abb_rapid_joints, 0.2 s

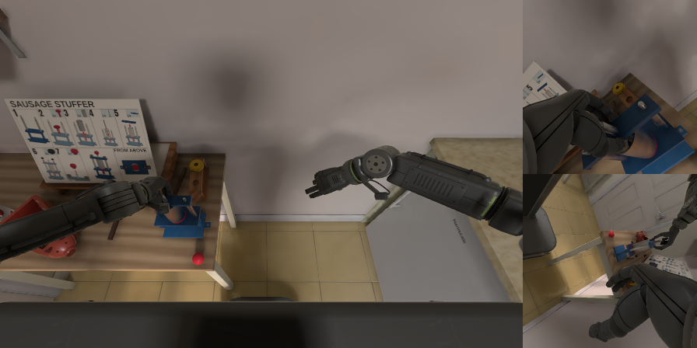R joints 46 57 -75 102 90 -45 -85, 450 -181 193, 37 2 -93, -31 95 -10, 60, tips 13 3 104, 20 75 106, 5 76 105, -9 34 55, -18 33 50. L joints 21 70 -57 125 19 -57 68, 411 274 209, -2 1 -100, -100 -1 2, 24, tips 13 -19 105, 20 -56 105, 5 -56 105, -8 -36 47, -18 -35 42. Torso joints 934. Base. Head 0 57. Camera 123 0 790, 54 0 -84, 0 -100 0
T_ROB_R: MoveAbsJ [46.3,57.1,-74.7,101.9,90.2,-45.1,-85.1], vmax, fine, tool0;
T_ROB_R: g_MoveTo 60.0;
T_ROB_R: Set_thumb [12.6,3.0,104.5];
T_ROB_R: Set_index [20.0,75.4,105.7];
T_ROB_R: Set_middle [5.3,75.9,105.3];
T_ROB_R: Set_ring [-8.6,34.2,55.2];
T_ROB_R: Set_little [-17.7,33.2,49.8];
T_ROB_L: MoveAbsJ [21.0,70.3,-57.1,125.0,18.9,-56.9,68.2], vmax, fine, tool0;
T_ROB_L: g_MoveTo 24.5;
T_ROB_L: Set_thumb [12.7,-19.0,104.8];
T_ROB_L: Set_index [19.6,-56.1,105.0];
T_ROB_L: Set_middle [5.3,-55.9,105.0];
T_ROB_L: Set_ring [-8.3,-36.3,46.9];
T_ROB_L: Set_little [-18.4,-35.2,42.5];
Set_torso [933.7];
Set_base [0.0,0.0,0.0];
Set_head [0.0,57.2];

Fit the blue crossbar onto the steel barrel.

T_ROB_R: Set_thumb [12.6,3.1,104.5];
T_ROB_R: Set_index [20.0,74.7,105.7];
T_ROB_R: Set_middle [5.2,76.7,105.3];
T_ROB_R: Set_ring [-8.7,34.2,54.5];
T_ROB_R: Set_little [-17.9,33.2,49.6];
T_ROB_L: MoveAbsJ [21.0,70.2,-57.1,125.0,18.9,-57.0,68.2], vmax, fine, tool0;
T_ROB_L: g_MoveTo 25.7;
T_ROB_L: Set_thumb [12.6,-17.6,104.9];
T_ROB_L: Set_index [19.6,-57.1,105.0];
T_ROB_L: Set_middle [5.5,-57.0,105.1];
T_ROB_L: Set_ring [-8.3,-36.4,46.7];
T_ROB_L: Set_little [-18.2,-35.2,42.5];
